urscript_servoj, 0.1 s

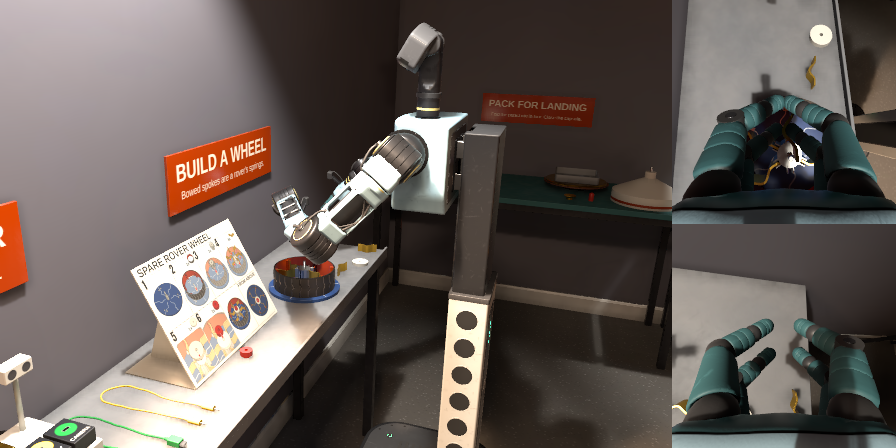R joints 19 82 -50 131 18 -61 154, 455 -339 166, 65 -17 -74, 0 -97 23, 20, tips 19 -18 131, 19 18 131, -19 18 131, -19 -18 131. L joints 38 23 -58 96 69 -68 50, 420 -58 135, -5 -62 -78, -100 5 3, 0, tips 18 6 130, 19 -7 130, -19 -8 132, -19 9 131. Torso joints 796. Base. Camera -266 1591 762, 32 -90 -30, -94 -34 2
servoj([0.3324, 1.4255, -0.8766, 2.2898, 0.3189, -1.0633, 2.6850]) # right
rq_move(210) # right
set_thumb([0.019, -0.018, 0.131]) # right
set_index([0.019, 0.018, 0.131]) # right
set_middle([-0.019, 0.018, 0.131]) # right
set_ring([-0.019, -0.018, 0.131]) # right
servoj([0.6601, 0.4019, -1.0168, 1.6770, 1.2011, -1.1846, 0.8735]) # left
rq_move(255) # left
set_thumb([0.018, 0.006, 0.130]) # left
set_index([0.019, -0.007, 0.130]) # left
set_middle([-0.019, -0.008, 0.132]) # left
set_ring([-0.019, 0.009, 0.131]) # left
set_torso([0.796])
set_base([0.000, 0.000, 0.0000])

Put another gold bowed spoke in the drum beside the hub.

servoj([0.3322, 1.4256, -0.8766, 2.2922, 0.3176, -1.0647, 2.6860]) # right
set_thumb([0.019, -0.018, 0.130]) # right
set_index([0.019, 0.019, 0.131]) # right
servoj([0.6662, 0.3457, -1.0353, 1.5985, 1.1975, -1.1645, 0.8307]) # left
set_thumb([0.018, 0.005, 0.130]) # left
set_index([0.019, -0.003, 0.129]) # left
set_middle([-0.019, -0.002, 0.129]) # left
set_ring([-0.019, 0.002, 0.129]) # left
set_base([0.000, 0.000, 0.0001])
